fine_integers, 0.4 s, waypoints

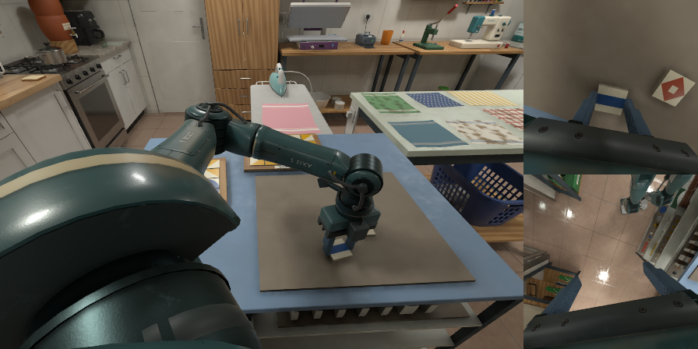R 300 -375 1241, 0 0 -100, 0 100 0, 110. L 416 243 937, -1 1 -100, 94 -35 -2, 48. Base. Head 55 38. Camera 79 71 1407, 45 65 -61, 82 -57 0
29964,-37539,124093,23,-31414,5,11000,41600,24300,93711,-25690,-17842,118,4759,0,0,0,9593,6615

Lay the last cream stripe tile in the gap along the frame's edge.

29953,-37543,124096,23,-31414,4,11000,39847,29524,97064,-25698,-17849,107,3927,0,9,1,9576,6618
